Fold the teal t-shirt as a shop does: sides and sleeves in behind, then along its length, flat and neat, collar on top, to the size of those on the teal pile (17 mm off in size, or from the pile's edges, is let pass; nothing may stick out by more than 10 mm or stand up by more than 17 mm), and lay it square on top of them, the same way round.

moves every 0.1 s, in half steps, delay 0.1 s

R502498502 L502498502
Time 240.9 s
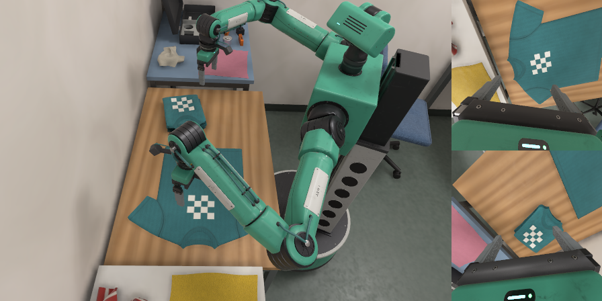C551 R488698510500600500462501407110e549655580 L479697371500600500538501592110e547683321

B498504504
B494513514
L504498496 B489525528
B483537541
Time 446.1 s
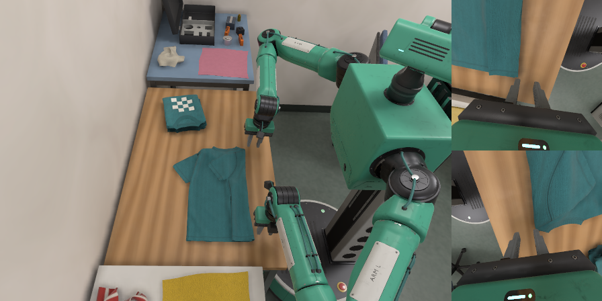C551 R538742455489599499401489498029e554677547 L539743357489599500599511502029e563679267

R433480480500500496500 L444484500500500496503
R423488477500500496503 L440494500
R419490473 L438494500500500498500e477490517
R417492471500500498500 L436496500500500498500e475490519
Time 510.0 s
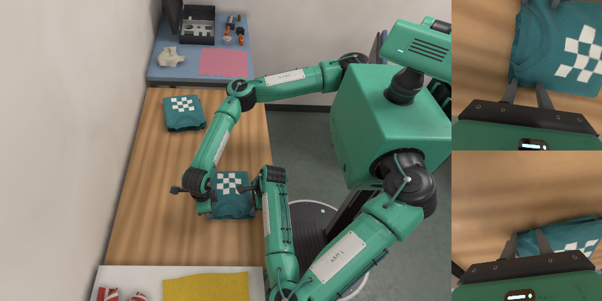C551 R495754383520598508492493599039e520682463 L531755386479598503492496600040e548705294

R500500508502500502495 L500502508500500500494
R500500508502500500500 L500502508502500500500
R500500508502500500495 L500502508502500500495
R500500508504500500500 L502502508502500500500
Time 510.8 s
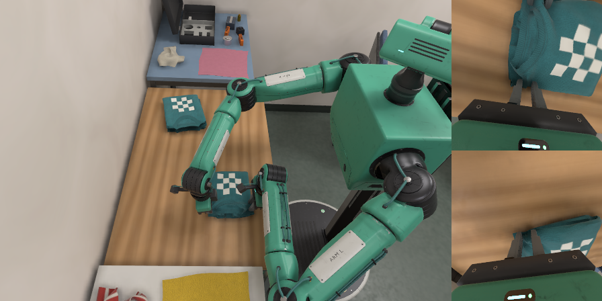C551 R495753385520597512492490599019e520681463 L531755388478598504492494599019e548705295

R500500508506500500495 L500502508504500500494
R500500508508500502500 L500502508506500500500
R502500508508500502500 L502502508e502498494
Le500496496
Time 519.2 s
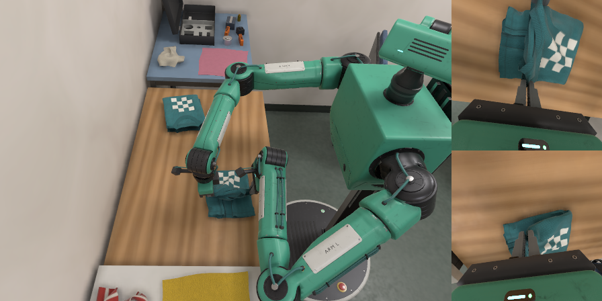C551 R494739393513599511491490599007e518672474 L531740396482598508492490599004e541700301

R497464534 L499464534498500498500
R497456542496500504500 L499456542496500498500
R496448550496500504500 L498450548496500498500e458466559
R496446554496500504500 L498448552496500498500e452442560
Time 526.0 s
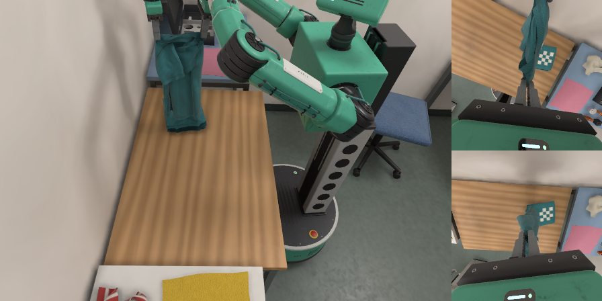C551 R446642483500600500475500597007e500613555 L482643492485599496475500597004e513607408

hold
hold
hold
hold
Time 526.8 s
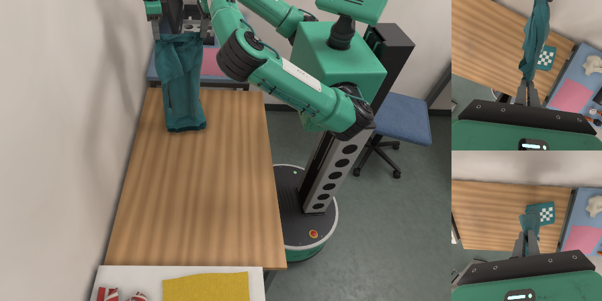C551 R445642484500600499475500597007e499613556 L481643493485599496475501597004e512607409

R508502490 L506500490
R509502482500498500500 L509502484500498500500
R509502478 L511502482
R511504474500498500500 L511504478500496500500
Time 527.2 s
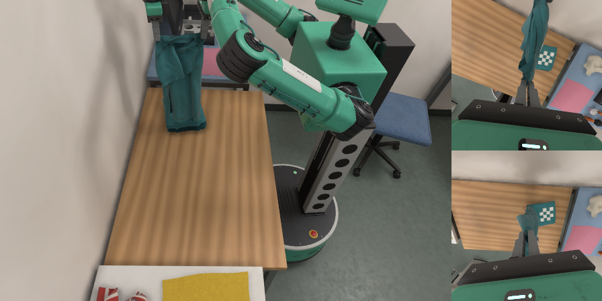C551 R446643483500600499475501597007e499613555 L482643492485599495475501597004e512608407

R513504474500498500500 L511504478
R513504474500496500500 L511504478500496500500
R513504474 L513504478
R513504474 L513504478500498500500
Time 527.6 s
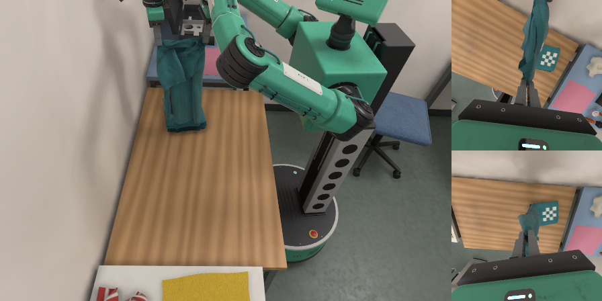C551 R447644478500600500473500596007e499613552 L483645488485599495473501596004e513608402

R513504474500498500500 L513504478500498500500
R511504476500496500500 L511504478
R511504478 L511504480500496500500
R509502482 L509502484
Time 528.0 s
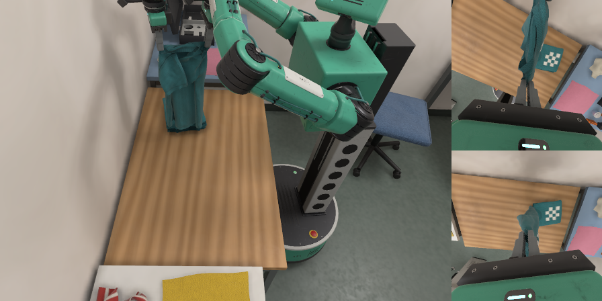C551 R450645472500600500471500596007e498614548 L486646483485599495471500596004e513609398

R508502488 L508502490
R504500494
hold
hold
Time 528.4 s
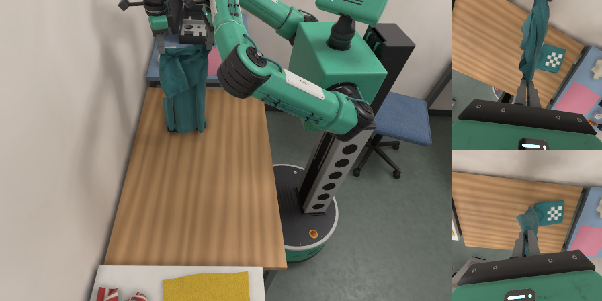C551 R451646469500600500471500596007e498614547 L487647481485599495470500595004e513609395

R504498500500498502500
R504498500
hold
hold
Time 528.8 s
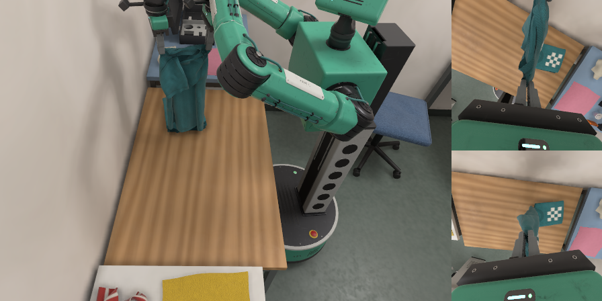C551 R451646469500600500470500595007e498614547 L486647481485599495470500595004e513609395

hold
R502498502
L502498502
R502498502
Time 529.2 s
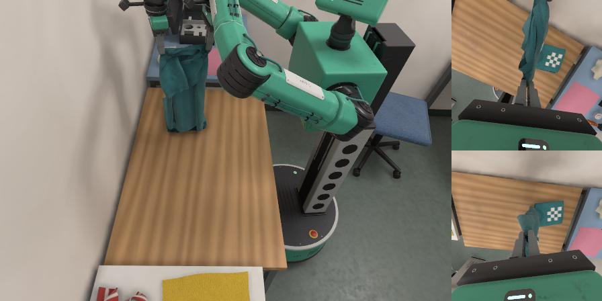C551 R451646469500600500470500595007e498614547 L486647481485599495470500595004e513609395

hold
hold
hold
hold
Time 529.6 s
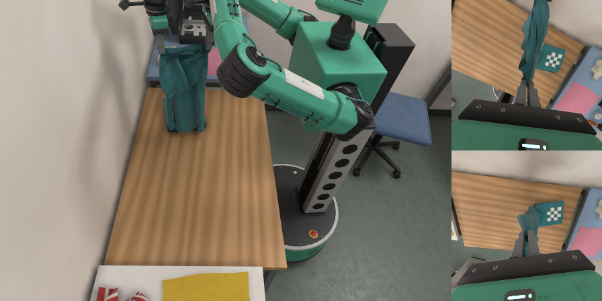C551 R451646470500600500470500595007e498614547 L486647481485599495470500595004e513609395

hold
hold
hold
R500504506 L502502504
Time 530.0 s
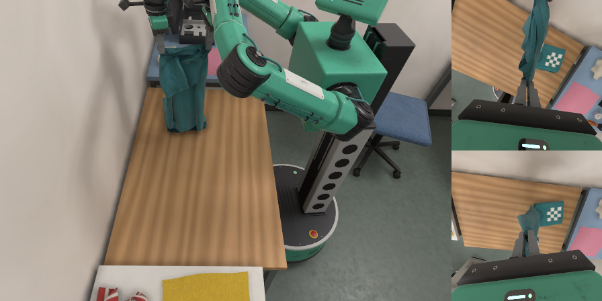C551 R451646470500600500470500595007e498614547 L486647481485599495470500595004e513609395

R500510512 L500510510
R497516518 L499518518
R497520524 L497522524502500500500
R495524528502502500500 L497524528504502502500
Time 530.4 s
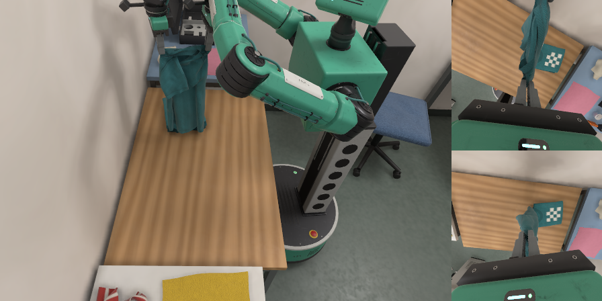C551 R450648472500600500470500595007e498615549 L486649483485599495470500595004e512610397

R493524532504504502500 L495524528504502502500
R495524530506502502500 L495524528504502502500e491512518
R495524532506502502500 L497524528504502502500e491514516
R495526532504502502500 L497524530506502502500e491514518
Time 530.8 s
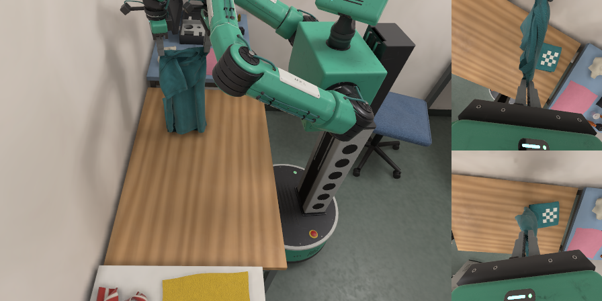C551 R449653477499600502471498596007e497617555 L484654488484599497471498596004e510612401

R493524532504502502500 L495524530
R493524534 L493524532504502502500
R493524532504500502500 L495524530504502502500
R493524532506502502500 L495524530506500502500
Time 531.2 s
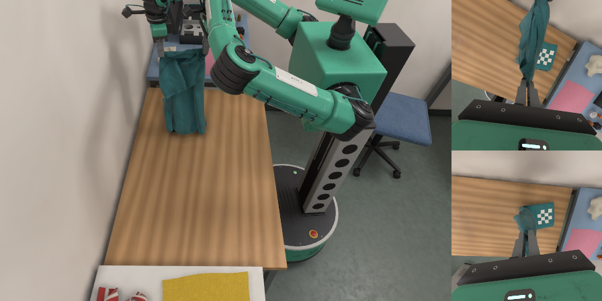C551 R447659485498600505473495596007e497620560 L483660496483599500472495596004e508615405

R495524530506502502500 L495524530506500502500
R495524530504502502500 L495524528506502502500
R493524532504500502500 L497526528506502502500
R493526530506500502500 L495528528506502502500
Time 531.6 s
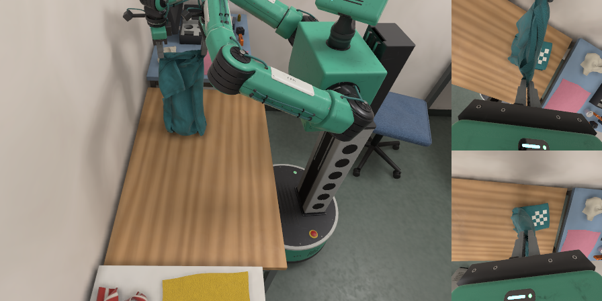C551 R445665492497600508474491596007e498622565 L481665502482598504473491596004e507619409

R495526530506502502500 L495526528506500502500
R495526526506502502500 L495524526506500502500
R495524524 L497522524506500502500
R497518520504500502500 L499518516
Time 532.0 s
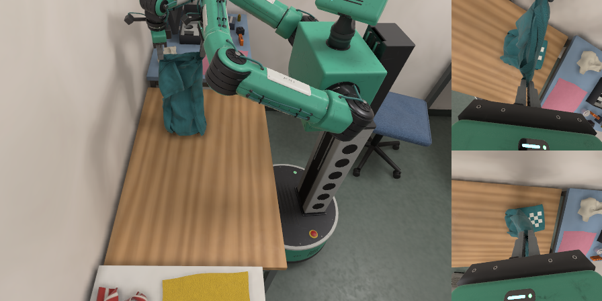C551 R443670498497599512475488596007e498624568 L479671508482598508474488596004e505623413

R498512514504500502500 L500514512504502500500
hold
R502500500
R504498498
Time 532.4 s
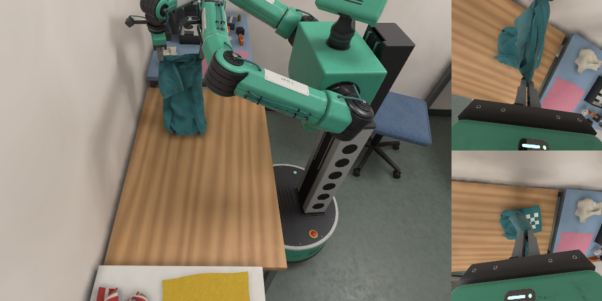C551 R442674502496599514475485596007e498626570 L479675511482598510475485596004e504625415

hold
L502498500
hold
R502498496
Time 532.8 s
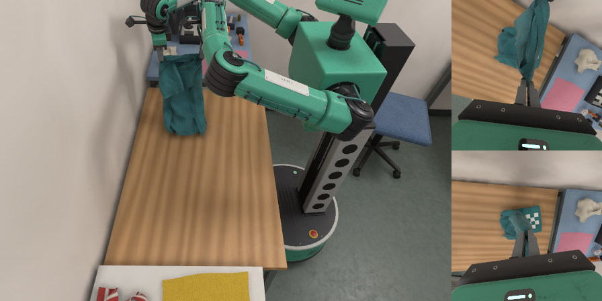C551 R442674502496599514475485596007e498626570 L479675511481598511475485596004e504625415

hold
hold
hold
L504498498
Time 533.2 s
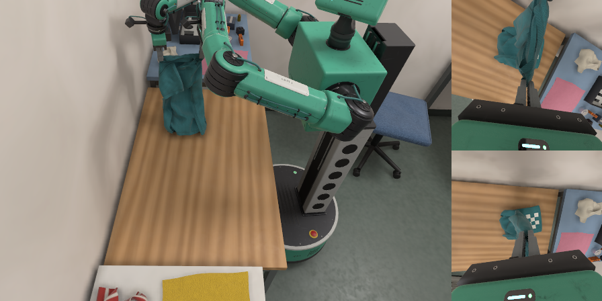C551 R442674502496599514475485596007e498626570 L478675512482598510475485596004e504625415

hold
R502496502502500500500 L502498502e502496502
R500498508e500494496 L500498508502500502500
R499498516504500502500 L499498516506500502500
R497498524506500504500 L497500524508500502500
R493500530508500504500 L495500530508500502500
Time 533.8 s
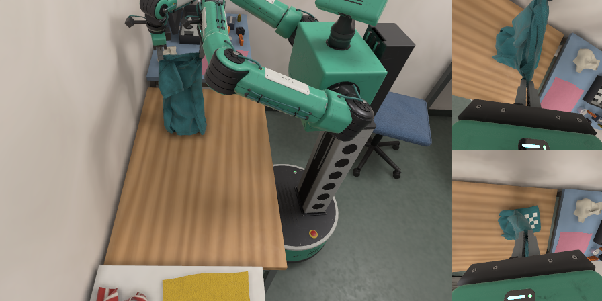C551 R442674504496599516475484595007e499624571 L478675513481597512475483595004e504624416

R491500534510500502500 L493500534510500504500
R493500536510500502500 L493500536510500504500
R493500534510500504500 L493500534510498504500
R493500534510500504500 L493500536510500504500
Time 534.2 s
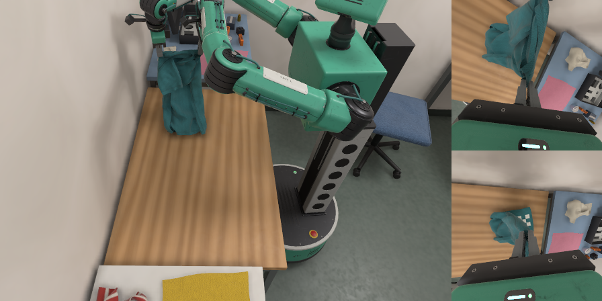C551 R440674511494597522476477594007e500624573 L476675520479596518476477594004e504627420

R493500534510500504500 L493500536510500504500
R493500534510500502500 L493500534510500502500
R493500532508500502500 L495500532510500502500
R495498526508500502500 L497498526508500502500
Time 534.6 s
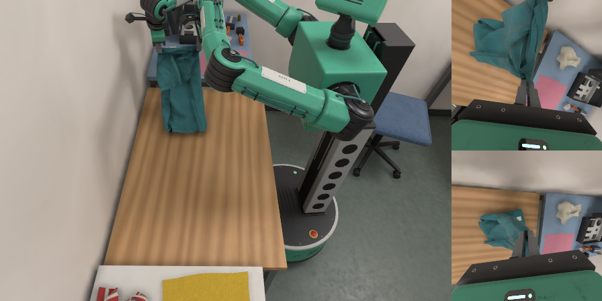C551 R438675519492596529476470592007e501624575 L474676528478595524476471593004e503629425

R497498520506500502500 L497498520506500502500
R498498512504500502500 L498498512504500502500e500504510
Le502498504
hold
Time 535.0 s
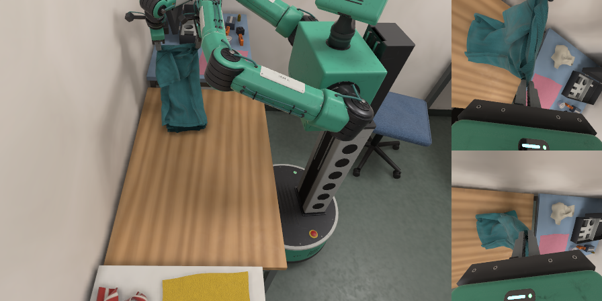C551 R437675523492594532476467591007e502624577 L473676533477593528476467591004e503630427

R504496498
hold
hold
hold
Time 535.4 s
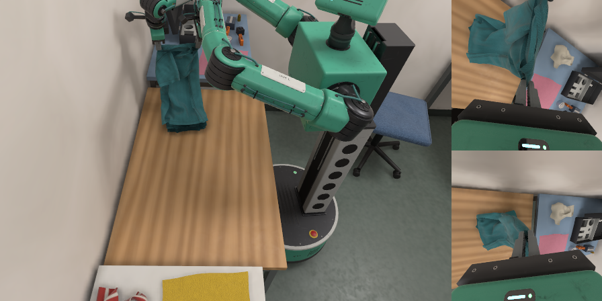C551 R437675524492594532476466591007e502624577 L473676533477593528476467591004e504630427

L504498498
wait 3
R502498498 L504498498502500500500
R502506500 L502504500
R500514504502500502500 L502514502
R498526508504500502500 L500526508504500502500
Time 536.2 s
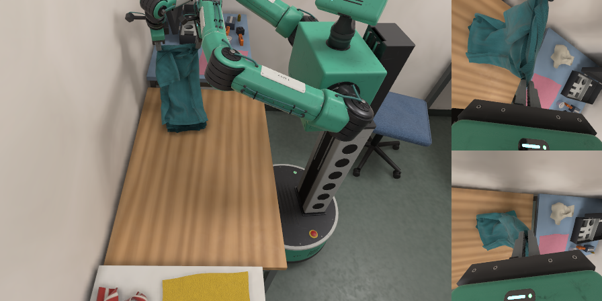C551 R437676524492594532476466591007e502624577 L473677533477593528476466591004e503630427

R498532510 L500532512
R498538512504500500500 L500536512504500502500
R498540514504500502500 L498540512504500502500
R498540514504500502500 L498542514504500500500
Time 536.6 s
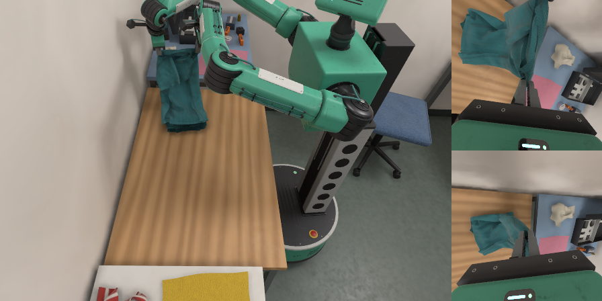C551 R436684527491593535477464590007e501627578 L472684536476592530477464590004e503634428

R498542514504500502500 L498540514504500500500
R499542516e496516504 L499540516506500502500
R499540516502500502500 L499542516
R498540514504500502500 L501542516504500502500e498522514
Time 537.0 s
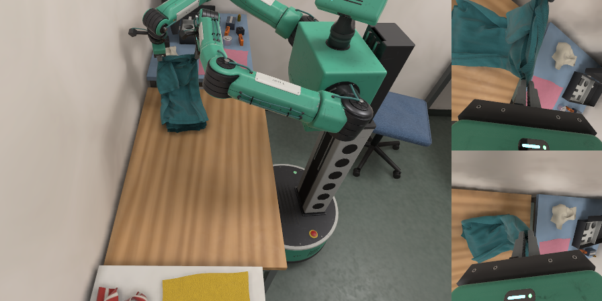C551 R435693530490592537477462590007e501631580 L471694539475591533477461589004e502640430

R498542510 L500540512
R500542502500500500500 L500538500500500500500
R504540492496500498500 L504540490498500498500
R507540482492500498500 L507540482494500498500
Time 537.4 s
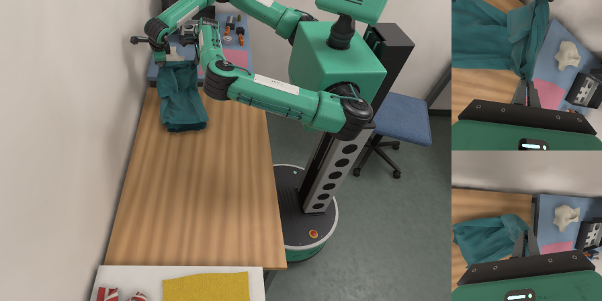C551 R435702532490592538477461589007e500635581 L471703541475591533477461589004e501644433

R509540474490500498500 L509540474492500498500
R509538472490500498500 L509538472490500498500
R509536470490500498500 L511538470490500496500
R509536468488500498500 L511536466488500496500
